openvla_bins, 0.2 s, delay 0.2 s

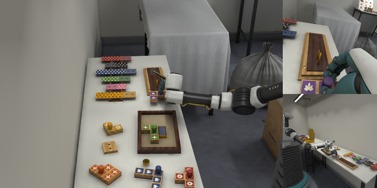R 97 -23 1910, -34 56 75, 34 -68 66, 15, tips 15 31 124, 24 61 125, 6 61 125, -10 40 60, -21 40 54. Base. Camera 1034, -1 -86 -52

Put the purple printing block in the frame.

123 121 110 128 107 116 1 128 130 127 128 127 128 128 127 127 128 128 127 128 128 128 128 128 128
